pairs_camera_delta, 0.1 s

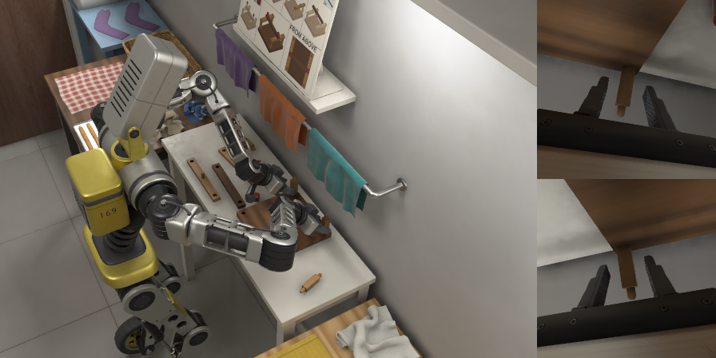R 165 141 1885, 61 26 75, -49 -62 62, 50. L 63 24 1995, 61 27 75, -49 -61 62, 50. Base. Camera 1485, 1 -71 -70

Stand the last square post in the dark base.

R: position x=-7 y=-3 z=-9 rotation rx=+0.0 ry=+0.1 rz=-0.1 | L: position x=-16 y=-3 z=-15 rotation rx=-1.1 ry=-1.0 rz=-0.5 | base forward=+0 left=+0 turn_left=+0.0
